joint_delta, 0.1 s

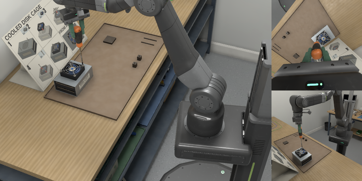R joints 14 38 54 0 88 -144, 614 -207 276, 0 0 -100, 77 64 0, 33. Torso joints 465. Base. Camera 131 1134 1317, 13 -70 -70, -99 -15 -3

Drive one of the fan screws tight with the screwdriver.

R500502505500494516467 B500500500
